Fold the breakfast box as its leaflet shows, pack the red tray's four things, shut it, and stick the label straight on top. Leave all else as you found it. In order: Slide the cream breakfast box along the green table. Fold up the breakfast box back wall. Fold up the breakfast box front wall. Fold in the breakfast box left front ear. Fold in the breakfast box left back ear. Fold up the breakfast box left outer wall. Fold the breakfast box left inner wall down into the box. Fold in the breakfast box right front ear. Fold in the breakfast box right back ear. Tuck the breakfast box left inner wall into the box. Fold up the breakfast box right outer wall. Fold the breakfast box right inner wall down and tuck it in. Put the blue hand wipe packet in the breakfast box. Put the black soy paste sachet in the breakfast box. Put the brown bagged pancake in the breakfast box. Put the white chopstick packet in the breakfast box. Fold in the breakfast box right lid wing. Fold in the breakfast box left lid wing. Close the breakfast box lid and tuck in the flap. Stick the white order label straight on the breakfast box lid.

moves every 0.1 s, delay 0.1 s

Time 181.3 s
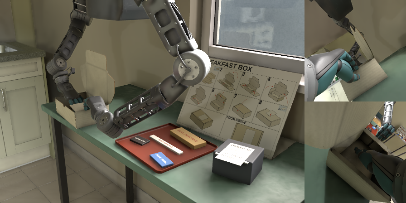C520 R408637588493600506569509428029t555604574i527643597m505653602r482645598e411533670 L441621547459557571528582450016t515467625i521437626m504435627r487439622e530558479

Li500506498r500501499
R494508503 L497509502i500506498m501509498
R495504502e512509497 Li500506498m501509498
R495499502m490473520 Lm501509497
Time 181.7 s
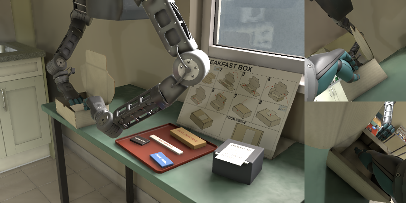C520 R408636588493600506569510429029t555604574i527643597m504652603r482645598e411533670 L441621547459557571528582450015t515467625i521438626m504437627r487439621e530559479

R493491501507501505500 L498510502i500507498m501510497
R489483502505499504500
R482475504502495502500m494481513 Li500508498m501511496
R478468504500491499500m500496503 Lm501512496r500500501
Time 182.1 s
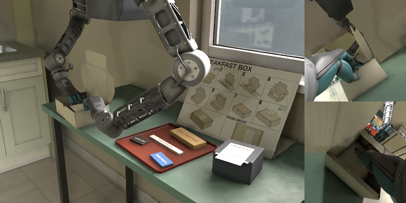C520 R406630588490599508571513430017t555604574i527643597m495630620r482645598e410532671 L441621547459557571528582451015t515467625i521438626m504437627r487439621e530559479

R478463497499489497500m505519487 Li499509498
R487465490499489497500m507523483 Lm501512496
R502476480500492500500m508520484 Li499509497m501512495
R514488473502496503500m506510491e510527488 Lm501513495r500500499
